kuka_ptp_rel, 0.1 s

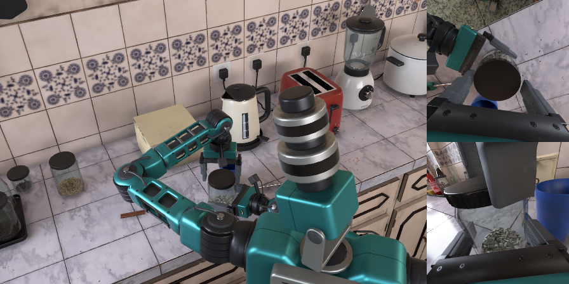R joints 47 -17 -76 58 -91 13 -48, 410 355 58, 17 97 -18, 98 -18 0, 90. L joints 78 70 -67 108 -90 102 -130, 411 347 143, 0 0 -100, -21 98 0, 94. Torso joints 231. Camera -541 2 1060, 74 28 -61, 33 -94 -4

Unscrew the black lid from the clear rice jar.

R: PTP_REL {A1 -0.01, A2 -0.01, A3 0.03, A4 -0.02, A5 0.05, A6 0.02, A7 -0.08}
R: GRIP(80.1)
L: PTP_REL {A1 -0.11, A2 -0.06, A3 0.03, A4 -0.11, A5 -0.06, A6 -0.03, A7 -2.57}
